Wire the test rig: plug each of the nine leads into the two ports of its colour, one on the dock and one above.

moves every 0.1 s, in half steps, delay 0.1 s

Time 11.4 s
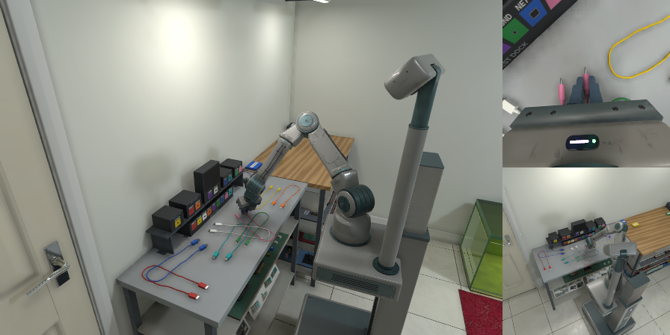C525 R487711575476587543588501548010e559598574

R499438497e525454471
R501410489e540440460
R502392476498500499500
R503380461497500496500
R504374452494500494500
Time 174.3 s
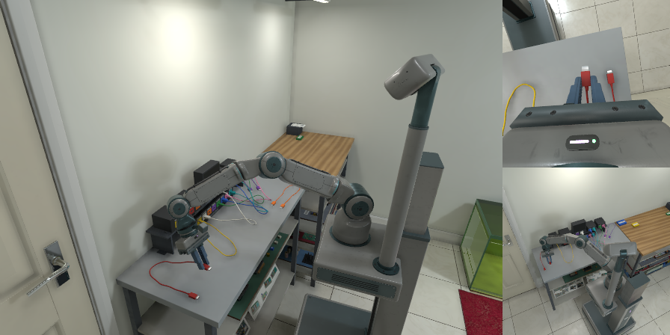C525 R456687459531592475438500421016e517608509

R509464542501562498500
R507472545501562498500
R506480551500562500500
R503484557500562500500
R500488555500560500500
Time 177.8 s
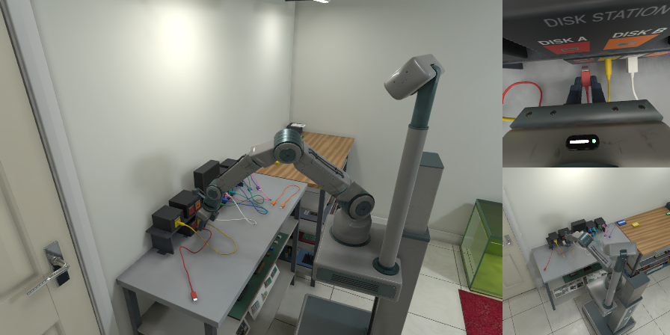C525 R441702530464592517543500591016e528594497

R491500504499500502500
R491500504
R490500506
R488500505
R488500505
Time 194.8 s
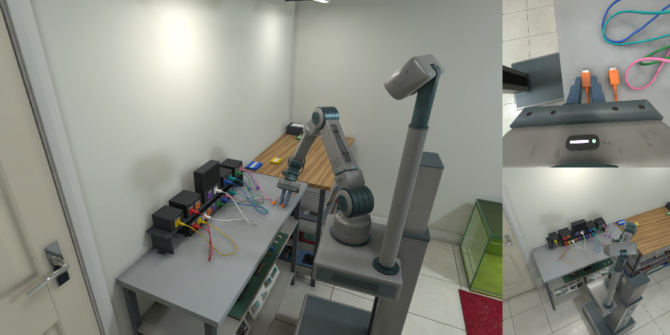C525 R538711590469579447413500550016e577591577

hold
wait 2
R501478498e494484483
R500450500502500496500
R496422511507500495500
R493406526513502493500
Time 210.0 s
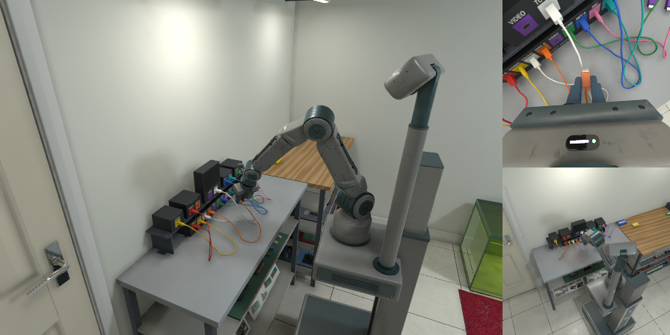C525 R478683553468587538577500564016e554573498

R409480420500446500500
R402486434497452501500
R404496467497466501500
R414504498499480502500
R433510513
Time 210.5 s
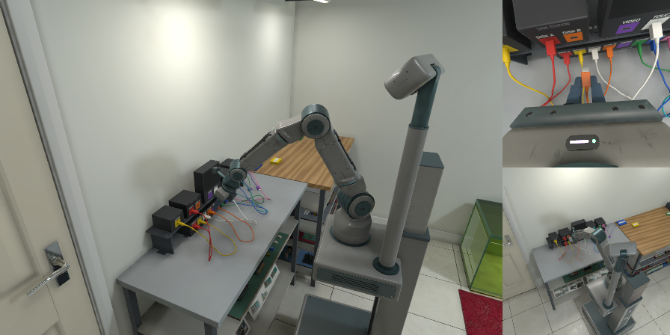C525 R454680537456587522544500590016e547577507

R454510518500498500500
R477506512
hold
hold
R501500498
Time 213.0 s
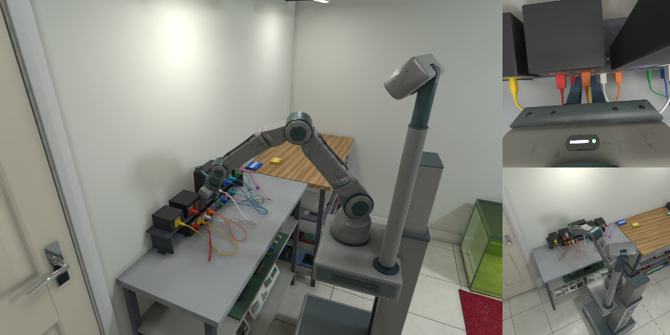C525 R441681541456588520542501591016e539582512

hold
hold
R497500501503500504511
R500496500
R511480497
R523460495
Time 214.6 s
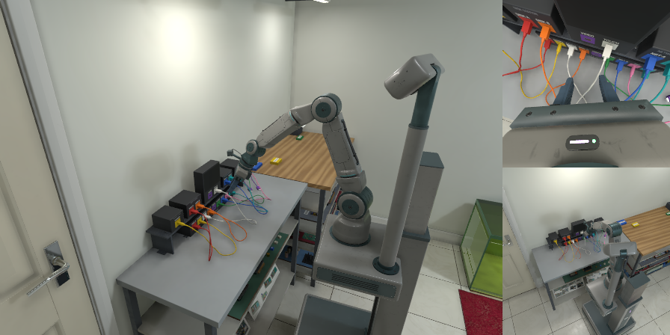C525 R476672567449586497496501600047e570569536

R590508577499448502500
R592510581499446502500
R593510584502446501500e531524572
R592512585502446501500e526530576
R590514586499446502500e519538577
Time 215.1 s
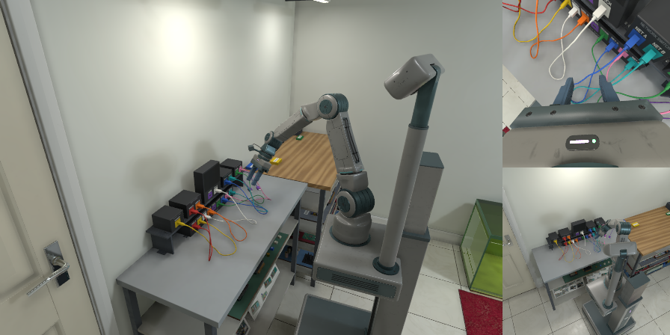C525 R501674588455585474450500587047e579574555

R586518589497446501500
R581520593499446502500
R574526598499446502500
R557532600500446500500
R527544604500448500500
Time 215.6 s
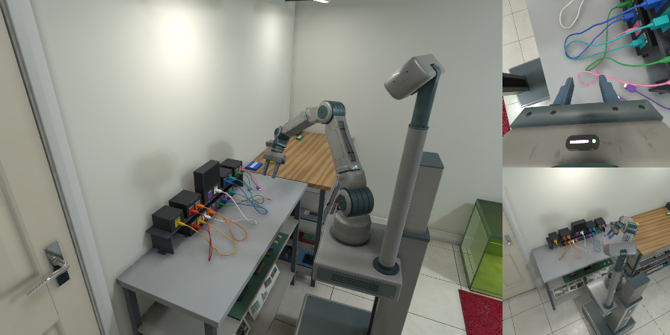C525 R523680613473584454414500551047e581591577

R494552597500452500500
R456556579498462499500
R432552561500470500500
R432548545500480500500
R443542533500488500500
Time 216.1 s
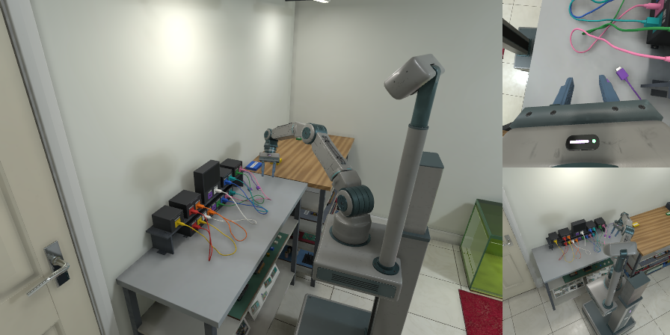C525 R516693635492584446401501516047e564626594

R453540522502494501500
R466540511
R480534503
R491518500500500500500
hold
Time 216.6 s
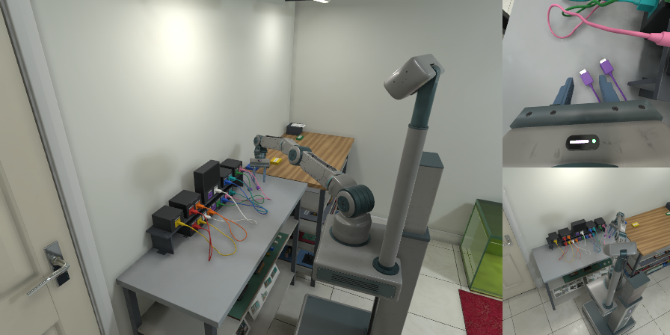C525 R508703639494584446401501512047e555646595

hold
R500500500
R500504500500500500497
R501516494497502501500
R501526489495502502500
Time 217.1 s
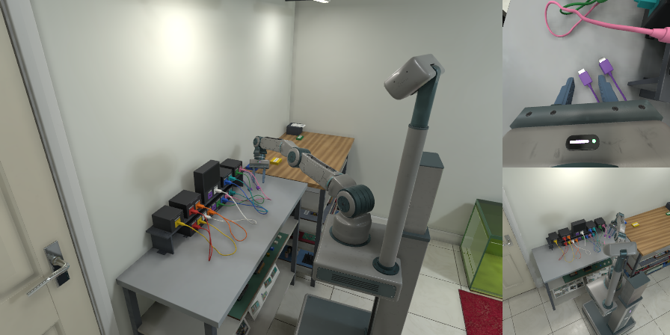C525 R507705639494584445401501513044e556646595

R500530491495502502500
R500530496
R501522498
R500512500
R500506500
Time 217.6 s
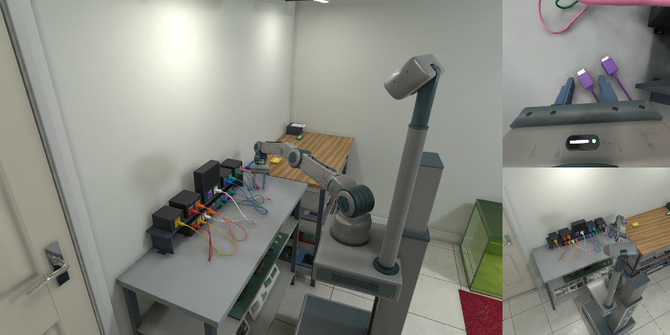C525 R508711637492582443401500514044e556648596

hold
R500504500500500500460
R500504500500500500460
R500504500500500500464
hold
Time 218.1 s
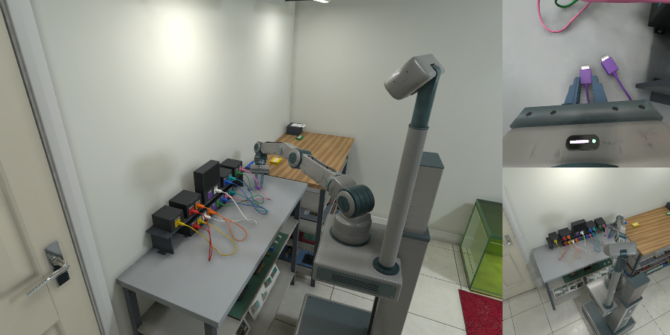C525 R508711637492582444401500514020e556648596

hold
hold
R500478500
R500450500503500499500
R506418501508500498500
R513402505514502496500
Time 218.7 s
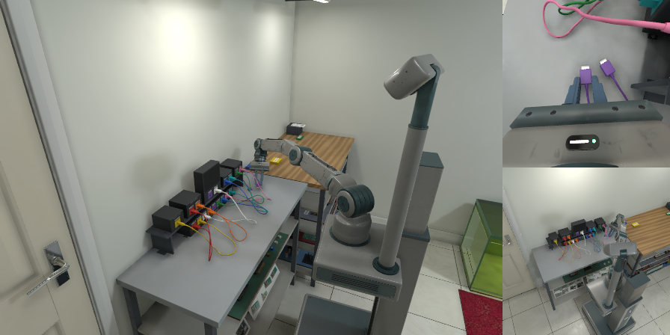C525 R508701637493584446401500514020e558639595

R525388512525512496500
R535382515533522493500
R539382517537534491500
R533388518537546486500
R528392520534552484500
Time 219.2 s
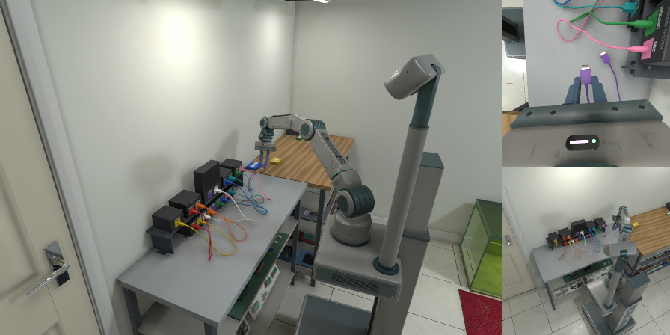C525 R516671642490596474408501538020e568602583

R523390517528554486500
R516388516515558490500
R515384515501560498500
R511388513489558512500
R508392511482554524500
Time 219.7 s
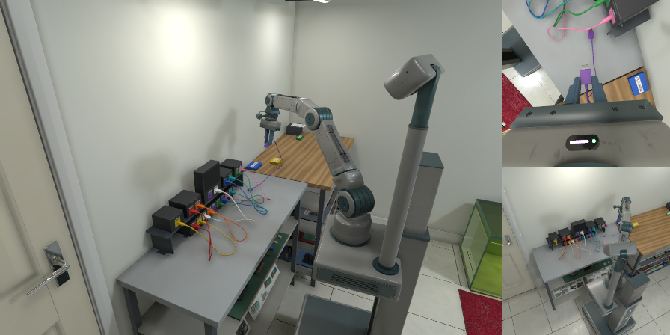C525 R521641646485598490440500580020e570591574

R506398510480550532500
R502402513481548538500
R499404513484548541500
R499404513488548542500
R498406512492548544500
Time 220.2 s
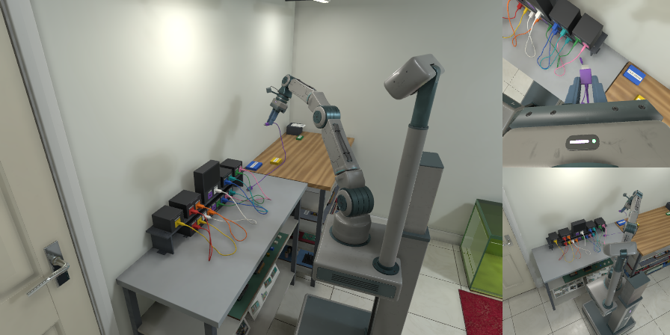C525 R522614649448585491483500599020e581588575

R497406514496546544500
R498406515502546542500
R499406513504546539500
R499404506506544531500
R498406504505538519500
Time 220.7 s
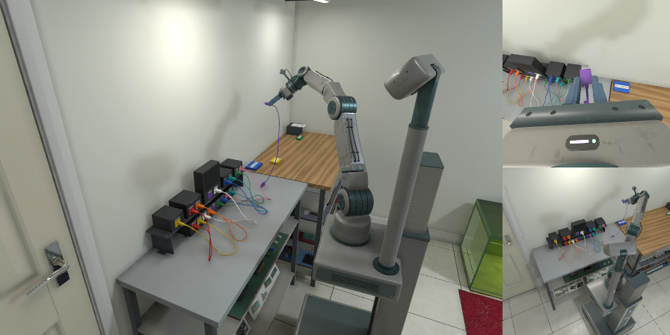C525 R521588652423561520525501597020e591575559

R500410500504530509500
R501414498502522505500
R502416496501512503500
R503430499500506500500
R506486506
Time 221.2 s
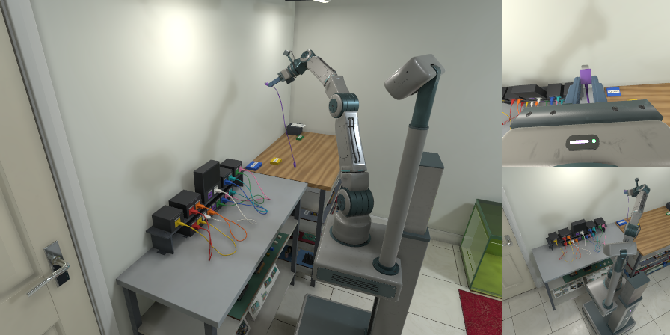C525 R522566652425556535542500591020e588574557

R508546507
R503574499
R492582489
R478584474
R465582460500500496500
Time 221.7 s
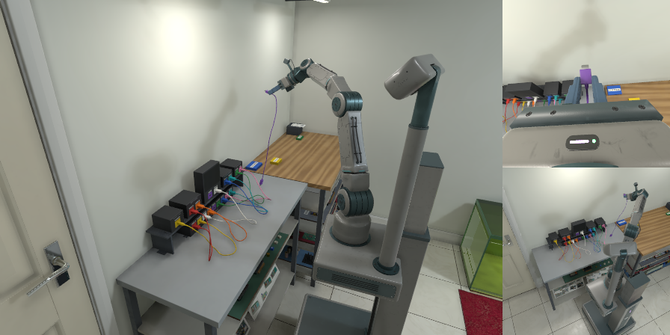C525 R520583650425556535542501591020e591569548

R454584447498500492500
R447592439493500487500
R447594430490500481500
R448590421488500475500
R450586413488500473500
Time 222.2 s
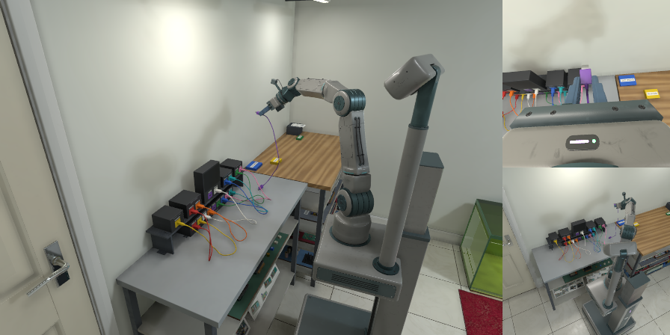C525 R507607633433568531542500591020e588566538

R453584408488500473500
R455580404487500474500
R457576401488500475500
R459574397491500479500
R461574396492500482500
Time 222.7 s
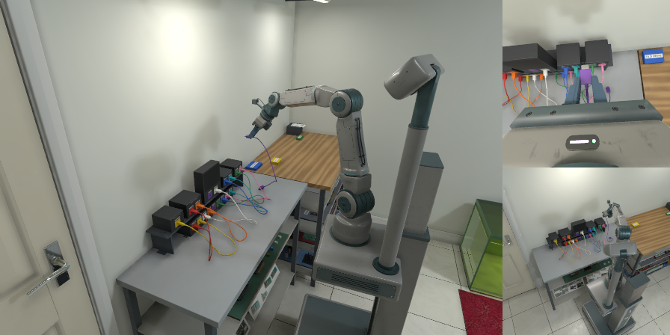C525 R494629607451584523543500590020e584564531

R460574398493500487500
R460574398494500490500
R462576399495500493500
R466580401
R466584404502500501500
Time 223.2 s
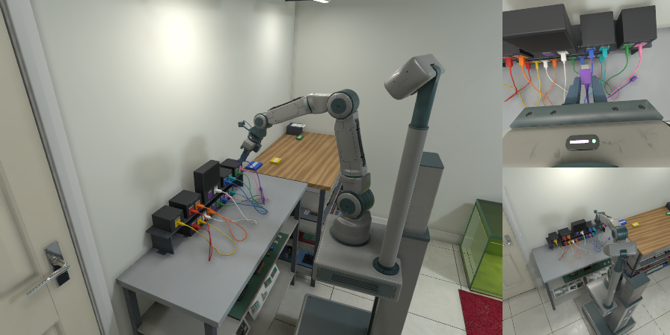C525 R484650580458589520543500590020e579565527

R467586406504500505500
R471592413504500509500
R475594422505500512500
R479586436505500512500
R481576448504500509500
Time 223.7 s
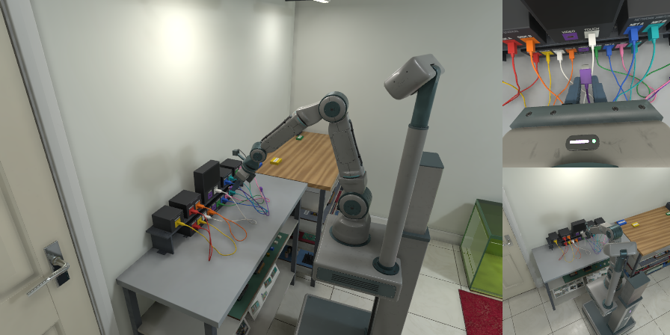C525 R476674558451584523543500590020e568567522

R480572462502500505500
R465580492500500504500
R451588527501500503500
R448580553
R456560563
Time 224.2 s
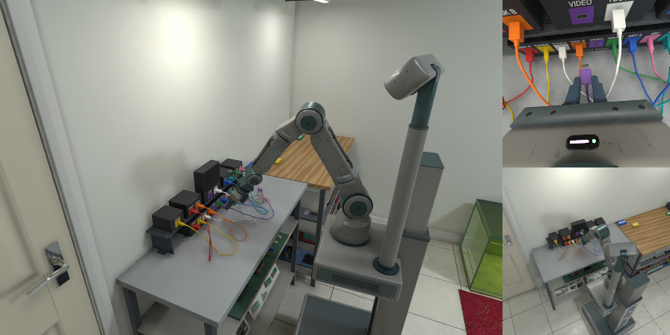C525 R466696559449582524542500591020e545578520

R467538555
R477526542
R487514523
hold
hold
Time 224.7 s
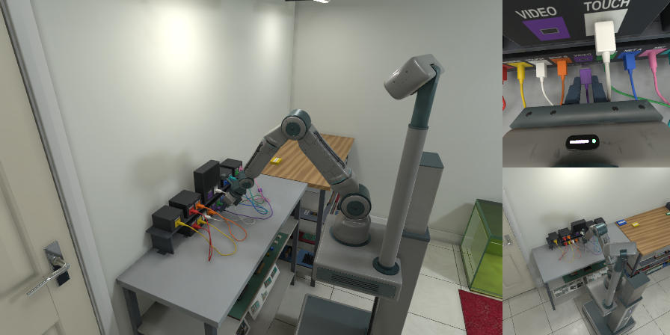C525 R461702568448582524542500591020e539584529

hold
R500500500
R497500501
R493502501
R490502501
R490500501
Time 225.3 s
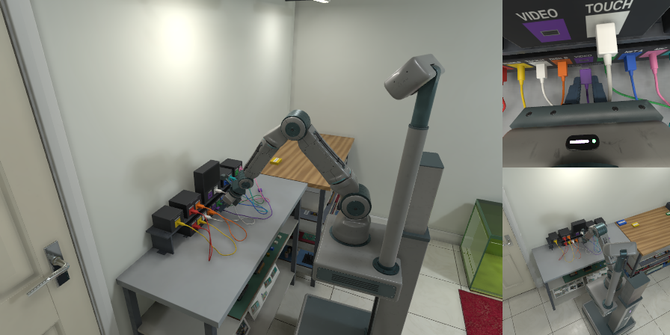C525 R459702568448582524542500591020e538585529

R491498504
R491500504
R491500504
R490500506
R487500507
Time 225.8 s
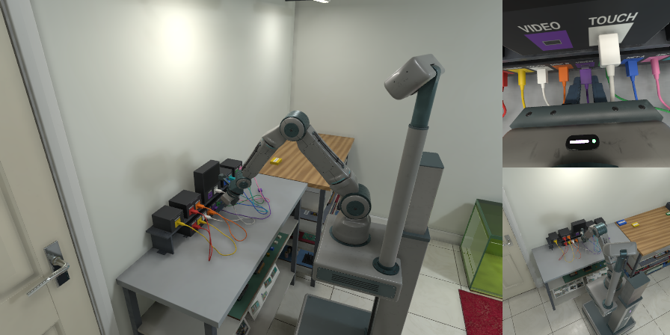C525 R457702569449582524542500591020e538586530

R485500506
R484500507
R482500508
R478500511
R479500509
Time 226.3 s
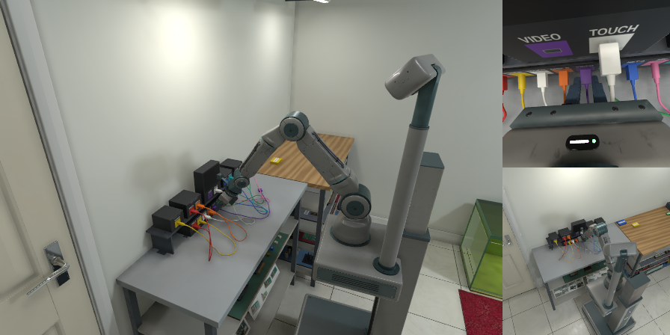C525 R456702570449583524542500591020e537587532

R475502512
R473502512
R497502501501500503500
hold
hold
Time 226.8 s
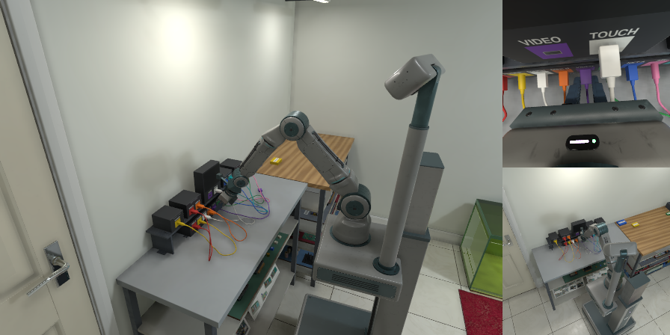C525 R456702570450583524542500591020e538586532

R495502502
hold
hold
R497502501501500503511
R501498498
R516482493501500503500
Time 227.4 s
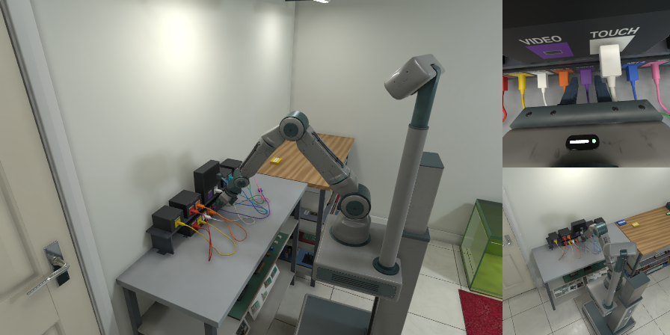C525 R455702569449583524542500591031e537586531

R529458489
R545434481
R558422482500502500500
R580420492498510499500
R595428509499522497500
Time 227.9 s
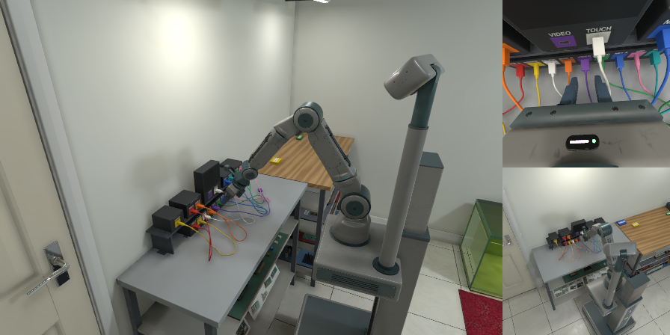C525 R469685566449582525545500589031e555573526

R599450544497536496500
R594476577497546496500
R587492603496552495500
R581496609496552495500
R578498612497552496500
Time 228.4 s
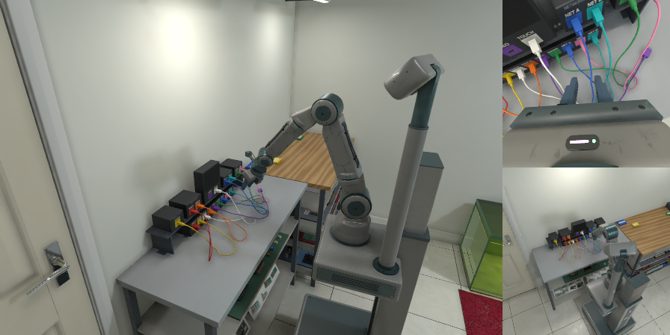C525 R494678586465584541577501564031e565568523

R574504614497552496500
R567512615497552496500
R562522615496548498500
R544546607496536498500
R525570596498522499500
